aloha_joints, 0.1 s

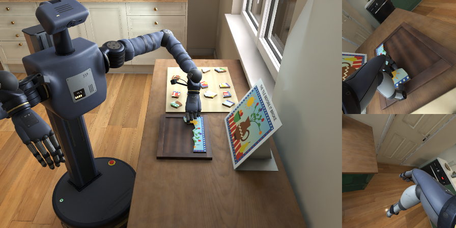R joints 110 78 -70 125 -91 95 -134, 420 -320 313, 0 0 -100, 100 0 0, 96, tips 15 -12 123, 21 106 124, 4 106 125, -13 107 122, -28 104 102. L joints 76 86 -94 109 110 -45 -45, 437 352 18, -1 0 -100, -56 83 0, 29, tips 16 -17 107, 16 -77 108, 6 -45 63, -10 -43 56, -22 -41 52. Torso joints 593. Base. Camera 1071 -532 891, -51 60 -61, 77 64 -1
[1.330, 1.495, -1.635, 1.906, 1.918, -0.779, -0.793, 0.30, 0.016, -0.017, 0.107, 0.016, -0.077, 0.108, 0.006, -0.045, 0.063, -0.010, -0.043, 0.056, -0.022, -0.041, 0.052, 1.917, 1.363, -1.214, 2.179, -1.585, 1.658, -2.337, 1.00, 0.015, -0.012, 0.123, 0.021, 0.106, 0.124, 0.004, 0.106, 0.125, -0.013, 0.107, 0.122, -0.028, 0.104, 0.102, 0.593, 0.000, 0.000, 0.000]

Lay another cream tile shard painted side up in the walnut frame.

[1.336, 1.497, -1.629, 1.912, 1.916, -0.788, -0.784, 0.30, 0.016, -0.017, 0.107, 0.016, -0.077, 0.108, 0.006, -0.044, 0.071, -0.010, -0.042, 0.060, -0.022, -0.040, 0.054, 1.917, 1.363, -1.214, 2.179, -1.585, 1.658, -2.337, 1.00, 0.015, -0.012, 0.123, 0.021, 0.106, 0.124, 0.004, 0.106, 0.125, -0.013, 0.107, 0.122, -0.028, 0.104, 0.102, 0.593, 0.000, 0.000, 0.000]
